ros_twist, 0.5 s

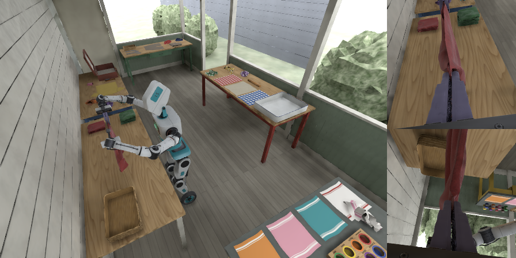R 535 -115 517, 0 82 -57, -100 0 0, 3. L 533 137 516, 1 -82 -57, -100 -1 0, 3. Base. Camera 389 1420 1506, -31 -71 -64, -90 44 -5

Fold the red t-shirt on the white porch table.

right_twist: {linear: {x: 0.000, y: 0.000, z: 0.000}, angular: {x: 0.00, y: 0.00, z: 0.00}}
right_gripper: {position: 0.006}
left_twist: {linear: {x: 0.000, y: 0.000, z: 0.000}, angular: {x: 0.00, y: 0.00, z: 0.00}}
left_gripper: {position: 0.000}
cmd_vel: {linear: {x: 0.000, y: 0.000}, angular: {z: 0.000}}
